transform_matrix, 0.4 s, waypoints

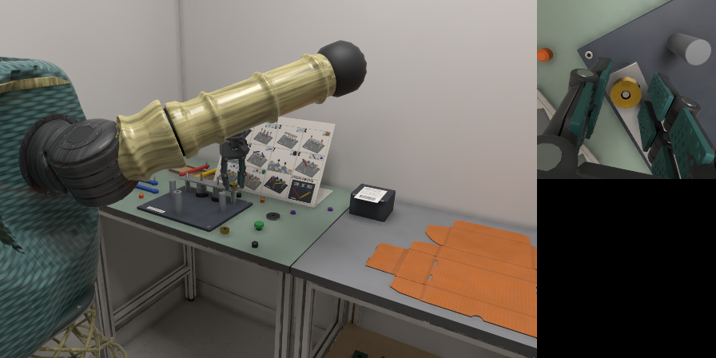R 668 -174 91, 0 -1 -100, -66 75 0, 37. Base. Camera -446 -786 563, 86 37 -34, 41 -91 3
matrix: -0.750 -0.661 -0.003 0.668 -0.661 0.750 -0.006 -0.174 0.007 -0.002 -1.000 0.091; gripper: 0.037
base: 0.000 0.000 0.000

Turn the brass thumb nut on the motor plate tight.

matrix: -0.716 -0.698 -0.003 0.668 -0.698 0.716 -0.006 -0.174 0.006 -0.003 -1.000 0.091; gripper: 0.000
